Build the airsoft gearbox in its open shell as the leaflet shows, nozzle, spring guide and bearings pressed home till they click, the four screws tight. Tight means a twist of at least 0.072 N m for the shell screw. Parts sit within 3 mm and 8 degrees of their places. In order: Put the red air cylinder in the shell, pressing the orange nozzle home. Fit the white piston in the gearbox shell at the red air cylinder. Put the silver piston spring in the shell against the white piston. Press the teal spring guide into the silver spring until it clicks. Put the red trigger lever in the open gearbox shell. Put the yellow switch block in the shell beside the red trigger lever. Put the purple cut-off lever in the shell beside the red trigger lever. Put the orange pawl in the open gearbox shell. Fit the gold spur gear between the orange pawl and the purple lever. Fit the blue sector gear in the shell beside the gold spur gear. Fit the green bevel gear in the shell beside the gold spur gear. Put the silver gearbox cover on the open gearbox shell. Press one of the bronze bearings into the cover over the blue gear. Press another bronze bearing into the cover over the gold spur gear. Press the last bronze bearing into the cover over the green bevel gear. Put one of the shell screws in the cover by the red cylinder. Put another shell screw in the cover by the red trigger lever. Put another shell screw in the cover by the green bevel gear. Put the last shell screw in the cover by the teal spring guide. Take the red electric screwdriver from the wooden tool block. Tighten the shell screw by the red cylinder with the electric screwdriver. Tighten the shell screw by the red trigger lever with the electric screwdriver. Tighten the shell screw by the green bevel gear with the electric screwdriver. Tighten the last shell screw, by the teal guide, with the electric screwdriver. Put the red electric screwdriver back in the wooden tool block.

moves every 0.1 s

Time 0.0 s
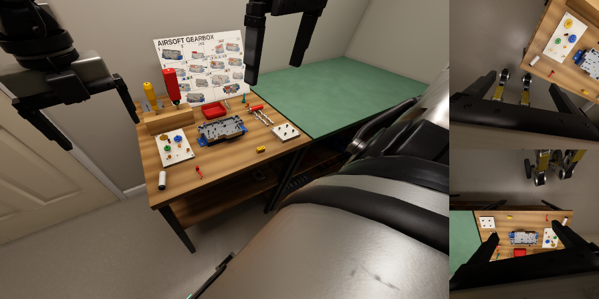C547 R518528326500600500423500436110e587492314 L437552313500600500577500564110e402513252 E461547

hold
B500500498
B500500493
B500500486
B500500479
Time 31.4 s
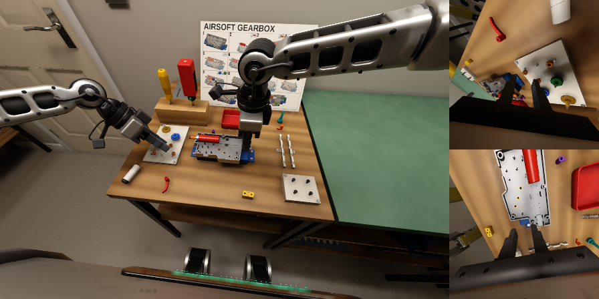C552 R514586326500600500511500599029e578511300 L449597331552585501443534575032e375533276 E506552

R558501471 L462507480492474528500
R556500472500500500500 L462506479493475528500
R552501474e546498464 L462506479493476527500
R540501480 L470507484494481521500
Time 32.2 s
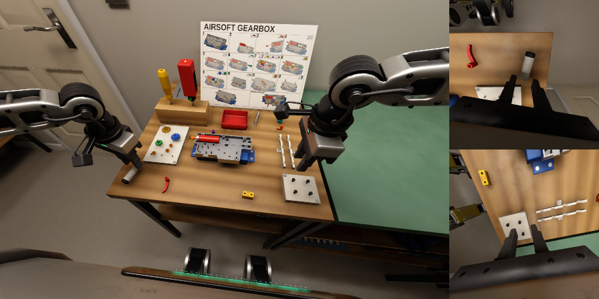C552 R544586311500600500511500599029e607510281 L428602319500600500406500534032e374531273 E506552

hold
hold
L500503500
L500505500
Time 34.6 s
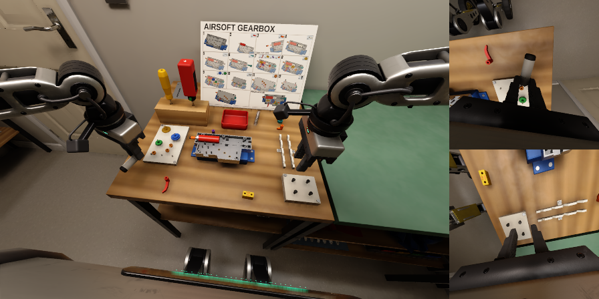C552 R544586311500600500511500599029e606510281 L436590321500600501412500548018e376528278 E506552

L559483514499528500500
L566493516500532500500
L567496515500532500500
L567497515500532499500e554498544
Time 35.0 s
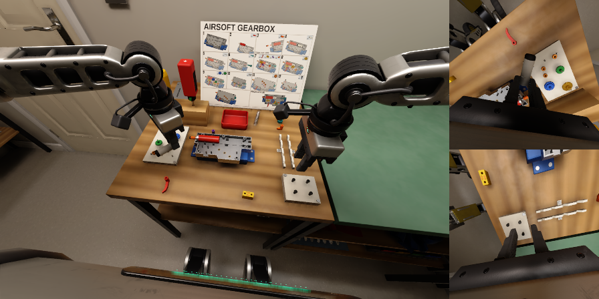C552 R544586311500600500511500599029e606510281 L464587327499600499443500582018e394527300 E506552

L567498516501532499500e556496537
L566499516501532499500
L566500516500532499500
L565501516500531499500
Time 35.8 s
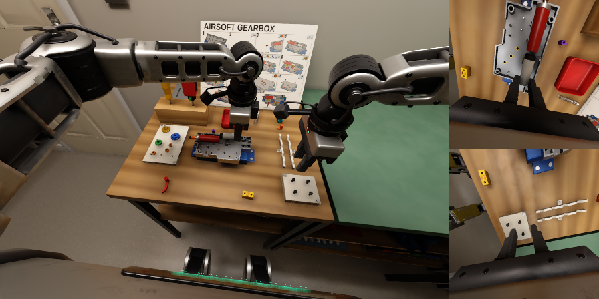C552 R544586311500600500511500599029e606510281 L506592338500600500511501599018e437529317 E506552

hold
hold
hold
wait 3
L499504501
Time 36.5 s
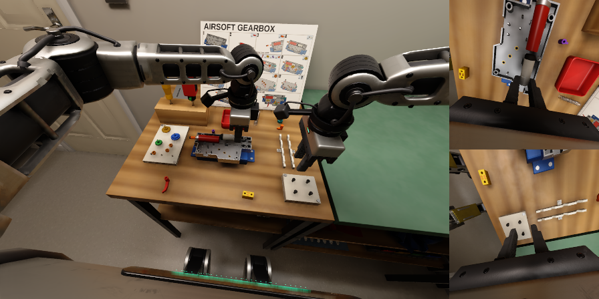C552 R545586311500600500511500599029e607510281 L506592338500600500511500599018e438530317 E506552

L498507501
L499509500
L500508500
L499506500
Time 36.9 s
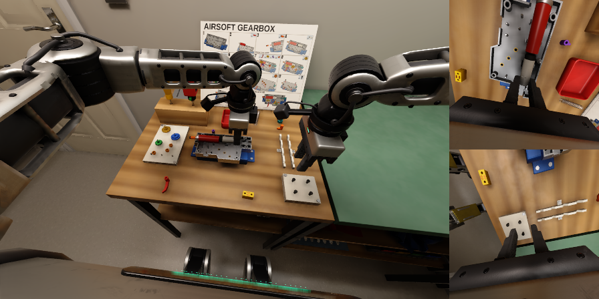C552 R545586311500600500511500599029e607510281 L506595338500600500511500599018e438532317 E506552

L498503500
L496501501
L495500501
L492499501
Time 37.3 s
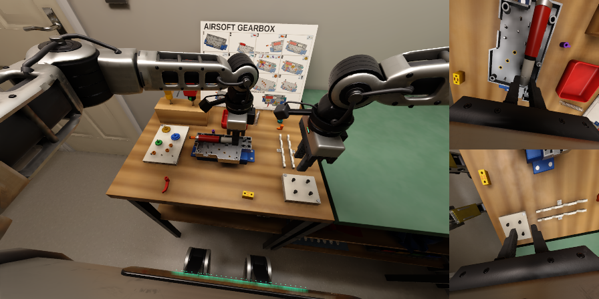C552 R545586311500600500511500599029e607510281 L505596338500600500511500599018e436532317 E506552

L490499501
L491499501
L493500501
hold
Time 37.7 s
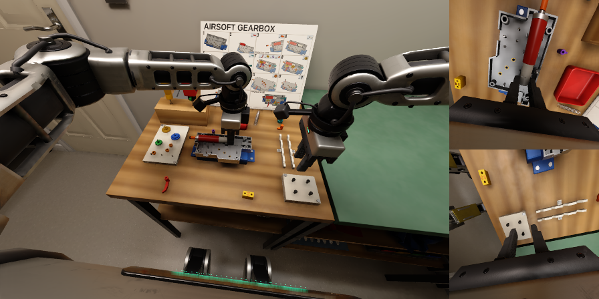C552 R545586311500600500511500599029e607510281 L501596339500600500511500599018e433532317 E506552

hold
hold
L500500500500500500510
L500500500500500499508
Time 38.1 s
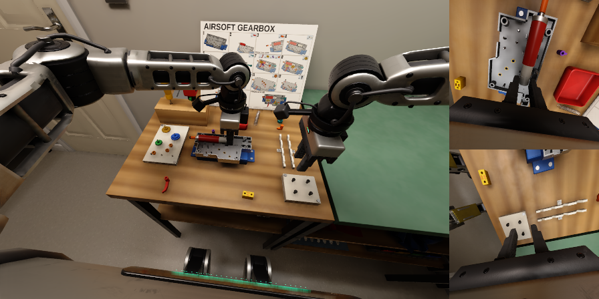C552 R545586311500600500511500599029e607510281 L501596339500600500511500599028e433532317 E506552

hold
L500500500500500500500
hold
hold
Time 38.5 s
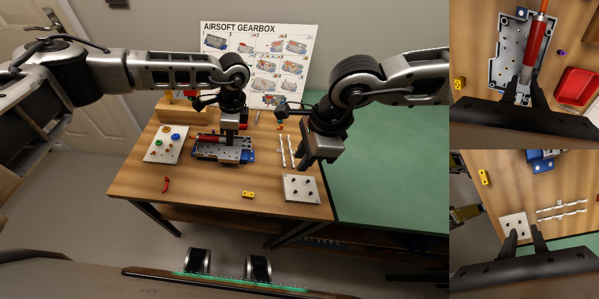C552 R545586311500600500511500599029e607510281 L501596339500600500511500599026e432532317 E506552

L499491500
L497481498
L483476491
L467478482
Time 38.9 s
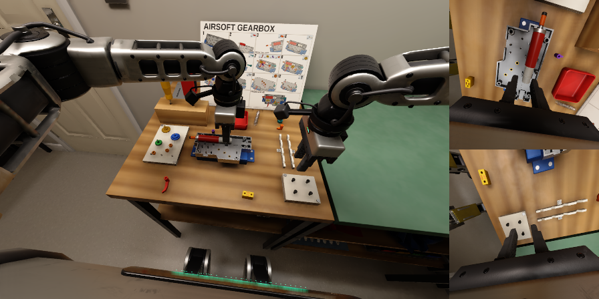C552 R545586311500600500511500599029e606510281 L496589336500600500511500599026e429528316 E506552

L453486475
R499500501500501500497 L447495471
R498502509501506500500 L446500470
R496504519502512501500 L449501472e450497473
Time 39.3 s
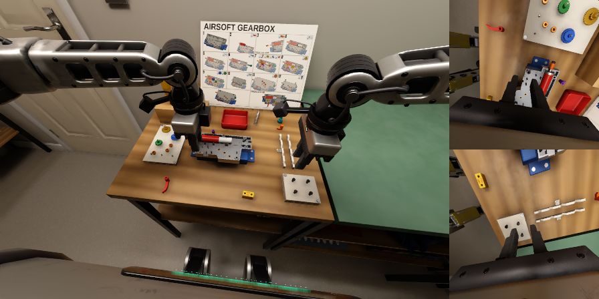C552 R544587313500600501517499599026e606511281 L474586324501600501511499599026e407527309 E506552

R493507532503522502500 L461501478
R491509544504530503500 L474501485
R490510550505534503500 L487501493
R490510552506536503500
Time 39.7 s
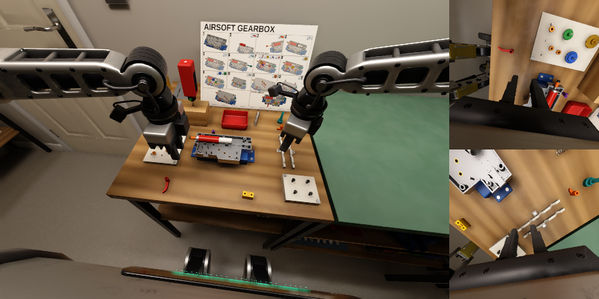C552 R540591332498600507557496582026e599513288 L465587319501600500511500599026e395526301 E506552

R489510552506536503500e474506521
R490511552506536504500e473508520
R490510552506536504500e470509520
R490510552506536503500
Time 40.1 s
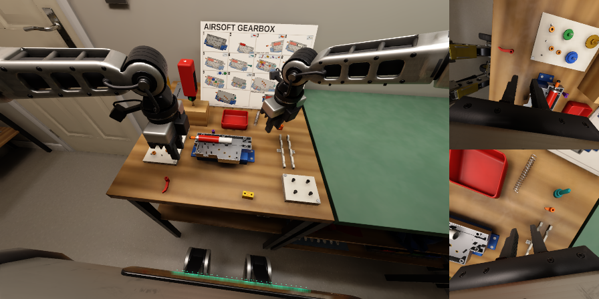C552 R535595354499599516591495541026e588517297 L465586319500600500511500599026e395526301 E506552

R490510552506535503500
R491511551506535503500
R492510549506534503500
R492509546506532503500
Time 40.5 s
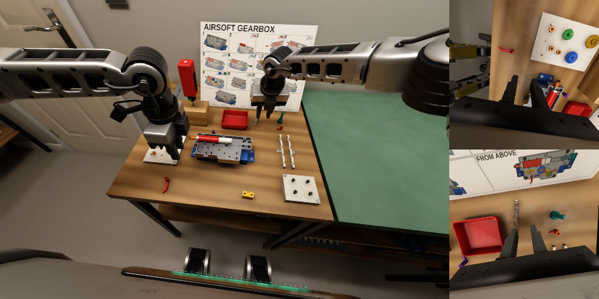C552 R532600375504597522600498492026e571524304 L465587319500600500511500599026e395526301 E506552

R493509535504525502500
R496510522503516501500
R498508510502507500500
R500503504
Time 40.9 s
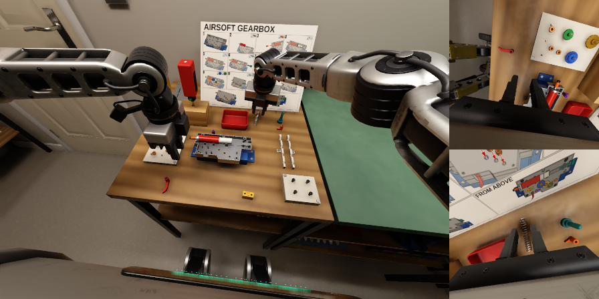C552 R530603383507597524596500472026e557532307 L465587319500600500511500599026e395526301 E506552

hold
hold
hold
R500503500
R500506500
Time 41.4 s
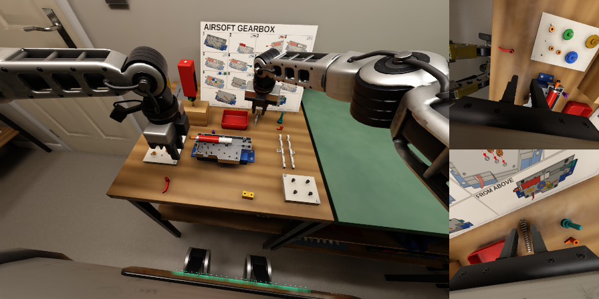C552 R530604383507597525596500472026e556532307 L465587319500600500511500599026e395526301 E506552

R500509500
R500509500
R500508499
R500506499
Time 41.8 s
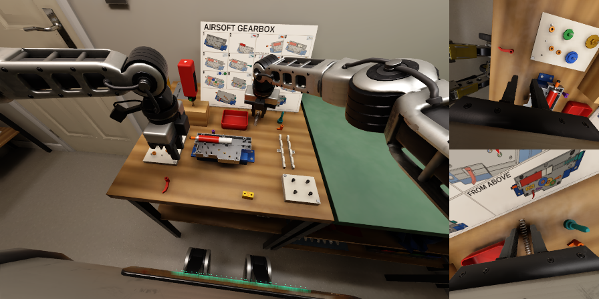C552 R530607383507597525596500472026e555534306 L465587319500600500511500599026e395526301 E506552

R500504500
hold
hold
R500499500500501500483
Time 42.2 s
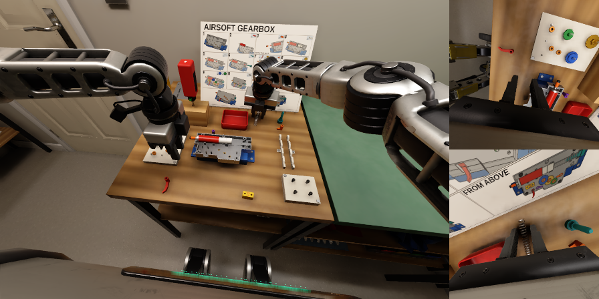C552 R530608383507597524596500472026e555535306 L465587319500600500511500599026e395526301 E506552

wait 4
R500500500500500500496
hold
hold
R500491499
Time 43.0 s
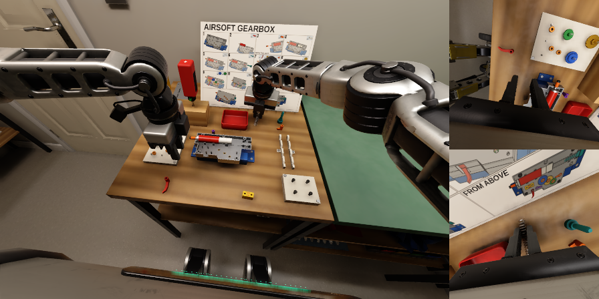C552 R530608383508597524596500471013e555535306 L465587319500600500511500599026e395526301 E506552

R499481498500497500500
R495474490500487500500
R490475479500475501500
R487482471500467501500
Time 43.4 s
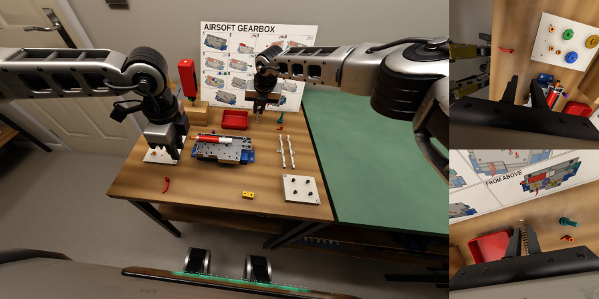C552 R528599378503597526599500489013e564527306 L465587319500600500511500599026e395526301 E506552

R485491468499464500500
R484495467499462500500
R484495466499462500500
R485495466500462500500e519493493
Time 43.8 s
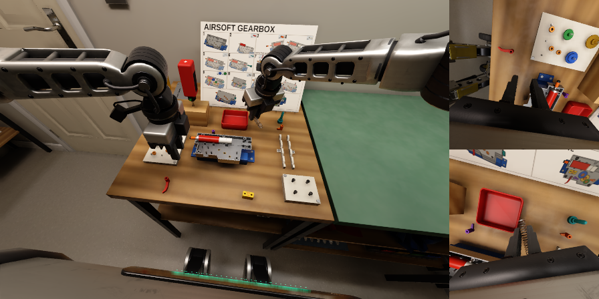C552 R522596364490597523591500542013e576522303 L465587319500600500511500599026e395526301 E506552

R484496466500462500500
R485496466499462500500
R485495465499462500500
R486496465499462500500
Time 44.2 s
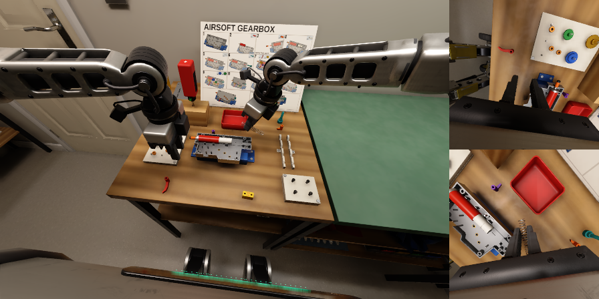C552 R515594350479597514554499584013e582521300 L465587319500600500511500599026e395526301 E506552

R487496466499464500500
R490500473499471500500
R493504482500480500500
R496505491500490501500
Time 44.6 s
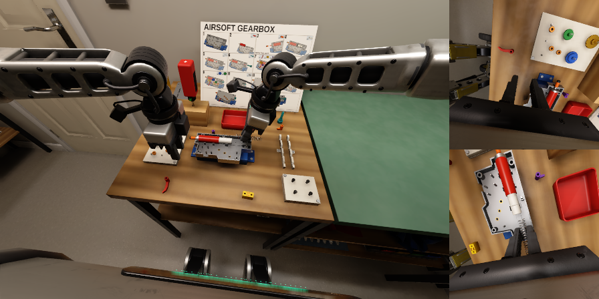C552 R511593338475597504514500599013e584523300 L465587319500600500511500599026e395526301 E506552

hold
hold
R500500500500500500500
R500500500
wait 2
R499503501499499492500
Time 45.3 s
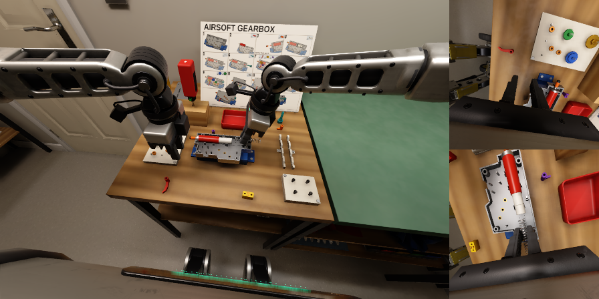C552 R510594337474597503511500599013e584523299 L465587319500600500511500599026e395526301 E506552

R498505501498499484500
R498506500498499480500
R498505500498500482500
R496503501499500489500
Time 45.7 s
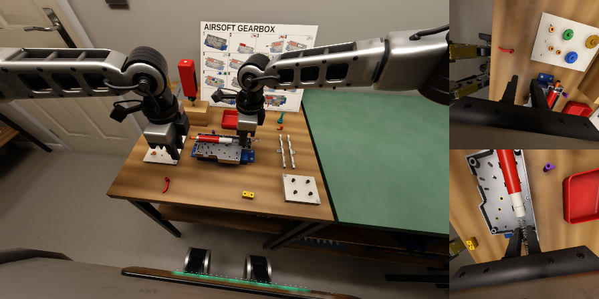C552 R510596338499600500510500599013e571520304 L465587319500600500511500599026e395526301 E506552

R492501501
R494499500500500500500
R498497500500500503500
R500499500501500510500
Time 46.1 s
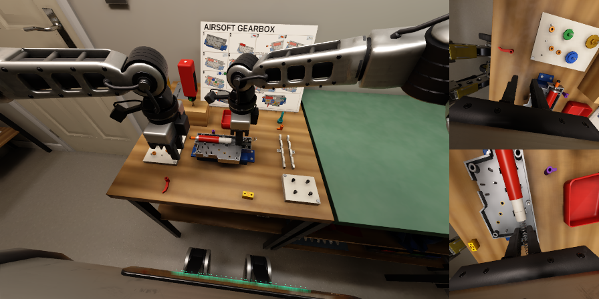C552 R508596338501600500510500599013e568520305 L465587319500600500511500599026e395526301 E506552

R500502500502500515500
R499503500501500513500
R498502500501500508500
Re503499499
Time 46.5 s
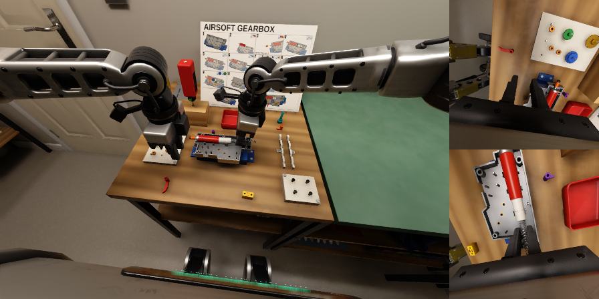C552 R507597338484599501510500599013e576523303 L465587319500600500511500599026e395526301 E506552

R498501500
R498501501500500501500
R498502501500500502500
R496502501500500505500
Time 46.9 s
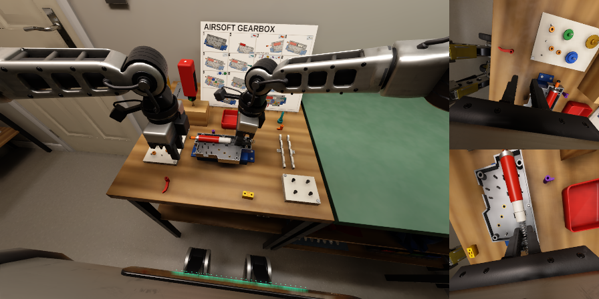C552 R506597338482598502510500599013e577523303 L465587319500600500511500599026e395526301 E506552

R493502500501500507500
R492501500501500506500
R492500501
R494500501
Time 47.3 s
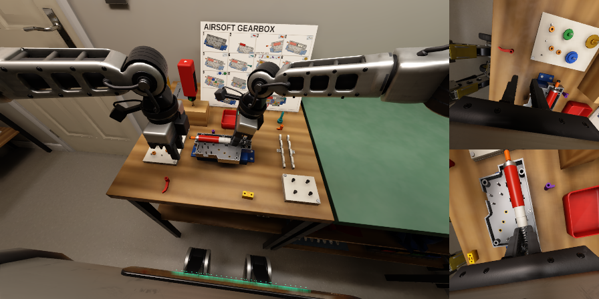C552 R503598338474597503510500599013e578525302 L465586319500600500511500599026e395526301 E506552

R496500500
hold
hold
hold
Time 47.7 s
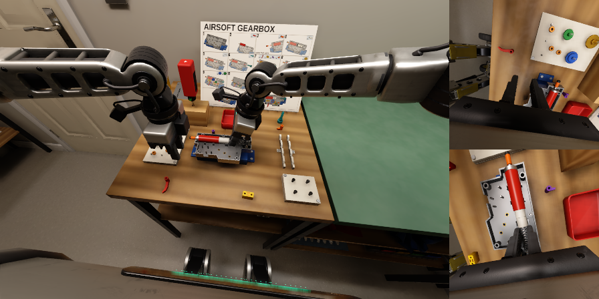C552 R502598338474597503510500599013e577525303 L465587319500600500511500599026e395526301 E506552

R500500500500500500510
R500500500500500500508
hold
hold
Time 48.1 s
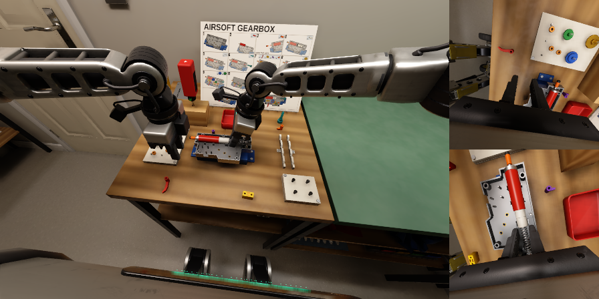C552 R502598338474597503510500599021e577525303 L465587319500600500511500599026e395526301 E506552

hold
hold
R501490501
R505481504500501500500
R523484517500504501500
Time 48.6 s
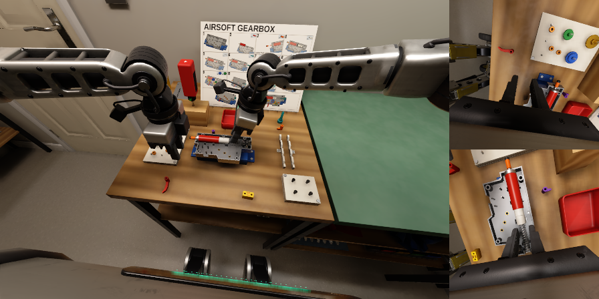C552 R504593340474597503511500599021e578523302 L465587319500600500511500599026e395526301 E506552

R542494531500507502500
R553499539500508503500
R554500540501508503500
R554500540501508502500
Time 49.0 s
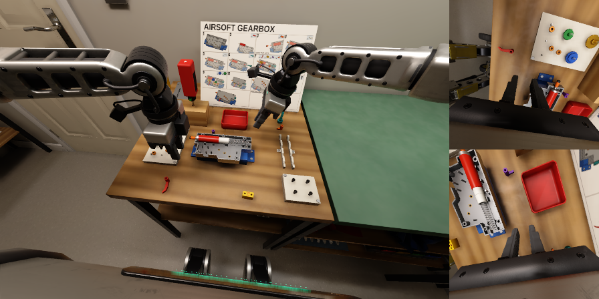C552 R526592356471595507523500597021e587526298 L465587319500600500511500599026e395526301 E506552

R555500540501508502500
R554500539501509502500
R550501537501508502500
R536504527501506502500
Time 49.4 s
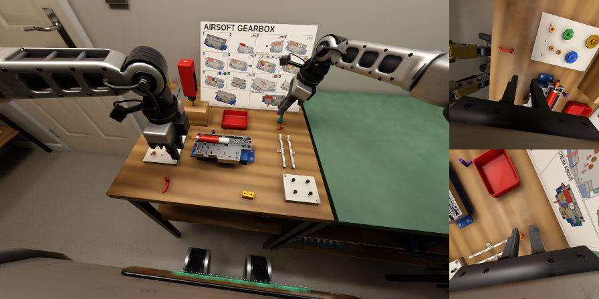C552 R548592372469594511534500594021e588530298 L465587319500600500511500599026e395526301 E506552

R522507516
R509505507
R502502503500501500500
hold
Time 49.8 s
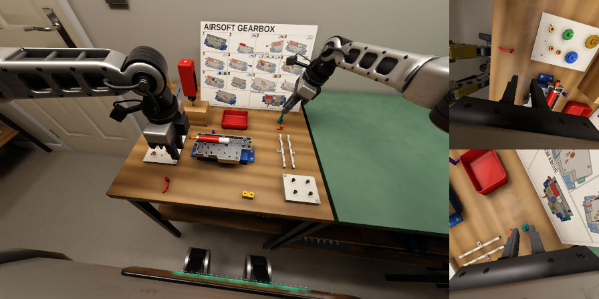C552 R551594375468594512536501593021e585532299 L465587319500600500511500599026e395526301 E506552

R500500500
hold
hold
R500503500
R500506500
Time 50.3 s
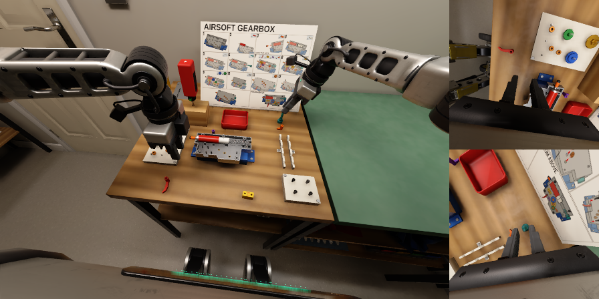C552 R551594375468594512536500593021e585532299 L465587319500600500511500599026e395526301 E506552

R500510500
R500512500
R500511500
R500507500
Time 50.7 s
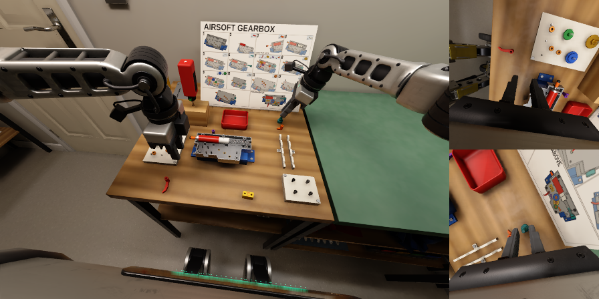C552 R551599375468594512536501593021e585534299 L465587319500600500511500599026e395526301 E506552

R500504500
hold
hold
R499500500501500500479
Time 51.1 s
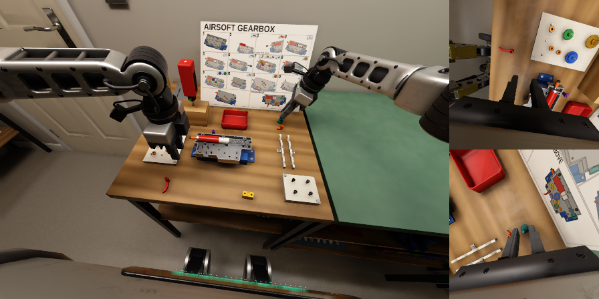C552 R551600375468594512536500593021e584535299 L465587319500600500511500599026e395526301 E506552

hold
R500499500500500500500
hold
R500500500
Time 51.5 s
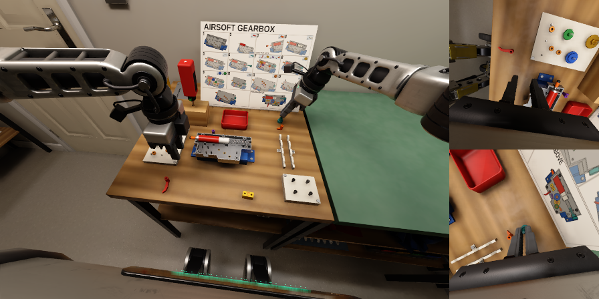C552 R551600375468594512536500593007e585535299 L465587319500600500511500599026e395526301 E506552

hold
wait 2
R500491500 L510500502500498496506
R499482498500499501500 L523499505501495490500
R492472489500494507500 L542497510502490482500
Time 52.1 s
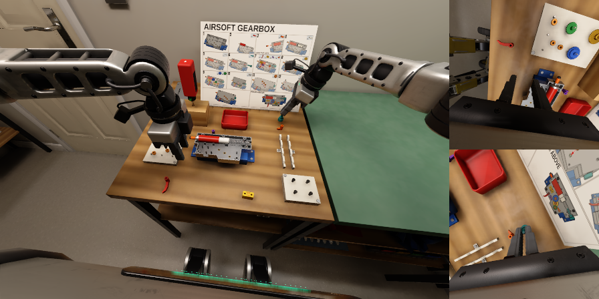C552 R551596375468594512536500593007e586533299 L469586320507600500508499600032e396527302 E506552

R484468478500489514500 L557494514503487476500
R477473466500483520500e528499483 L566493516503485472500e515513509
R472481458500479525500 L568492518503484470500e515516509
R470486454500477528500 L568491518503485470500e517521509
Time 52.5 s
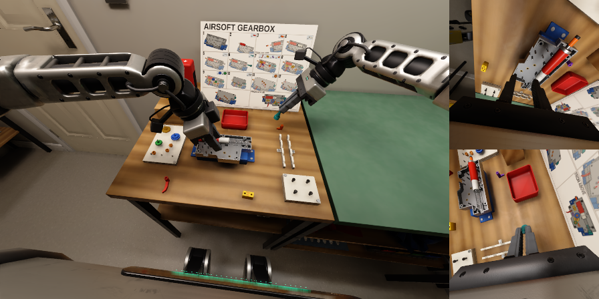C552 R542585362443582503513506599007e596533292 L495584327542590510485496599032e402532306 E506552

R470486453500477529500 L563491517503486472500e521522509
R471486453501477528500 L548492513503489478500
R474486455501478527500 L531495508502492485500
R480488464500483521500 L515497504501496492500
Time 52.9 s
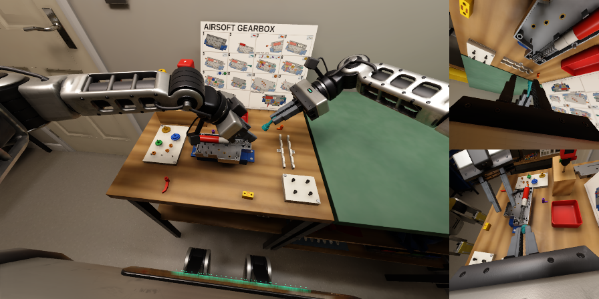C552 R530579342418554480478503598007e602542286 L516581332565572522469500595032e409541309 E506552

R486492476499488514500
R493496488500494508500
R497499496500498503500 L500500500
hold
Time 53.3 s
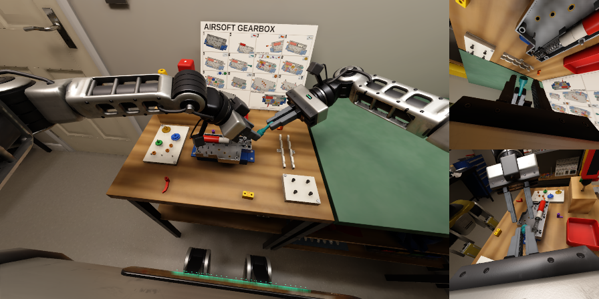C552 R527577336414542471468500595007e601546285 L517580332567571523468500595032e409541309 E506552

hold
hold
L502502501
L504504502
L507507503500500501500
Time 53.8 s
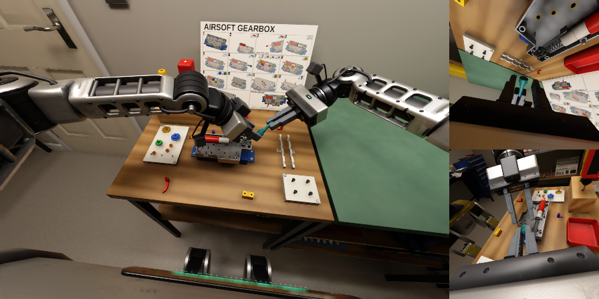C552 R527577336414543471468500595007e601546286 L518581333567571523468500595032e410542309 E506552

L508508503
L508507502500500501500
L506505501
hold
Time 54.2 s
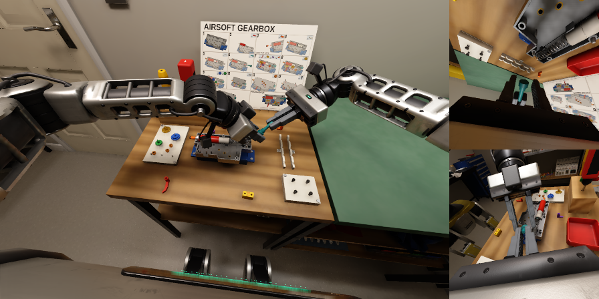C552 R527577336414543471468500595007e601546286 L521584334566572523468500595032e414543310 E506552

L500501501
hold
L500500500500500500468
hold
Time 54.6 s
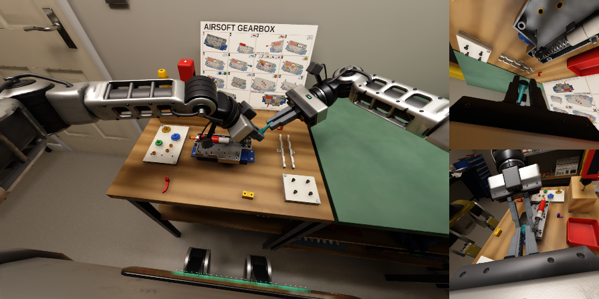C552 R527577336414543471468500595007e601546286 L521584334566572523468500595019e414543310 E506552

hold
L500500500
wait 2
R500500500500500500515
hold
